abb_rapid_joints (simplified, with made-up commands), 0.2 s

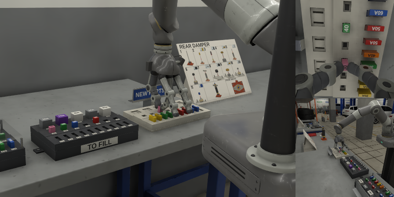R joints -36 51 -46 91 22 67 121, 658 49 919, -2 -1 -100, -95 -31 2, 4, tips 0 -14 174, 30 110 168, 0 14 177, -30 109 168. Torso joints 778. Camera -499 547 1317, 89 -35 -29, -35 -94 4
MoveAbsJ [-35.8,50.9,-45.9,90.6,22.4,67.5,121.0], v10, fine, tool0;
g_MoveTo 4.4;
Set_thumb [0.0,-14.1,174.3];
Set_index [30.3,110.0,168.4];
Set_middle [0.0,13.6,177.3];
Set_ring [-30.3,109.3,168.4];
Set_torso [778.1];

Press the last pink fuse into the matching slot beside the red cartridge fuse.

MoveAbsJ [-36.6,49.3,-46.9,90.3,20.3,69.6,121.2], v150, fine, tool0;
g_MoveTo 0.0;
Set_thumb [0.0,17.9,156.3];
Set_index [30.3,102.0,173.4];
Set_middle [0.0,-36.5,142.3];
Set_ring [-30.3,101.3,173.4];
